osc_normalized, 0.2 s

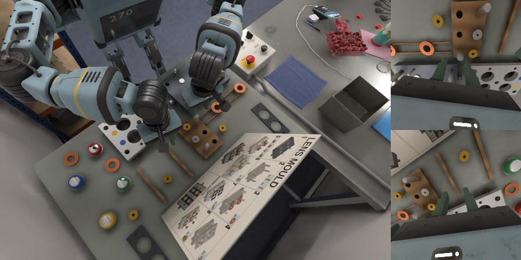R 635 -178 104, 20 -1 -98, -9 -100 -1, 35. L 593 -19 114, -1 1 -100, -9 -100 -1, 39. Base. Camera 837 -252 712, -29 27 -92, 57 82 6

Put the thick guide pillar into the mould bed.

[0.031, -0.038, -0.003, -0.002, -0.005, 0.000, 0.36, 0.011, -0.057, -0.042, 0.000, 0.000, 0.000, 0.29, 0.000, 0.000, 0.000]
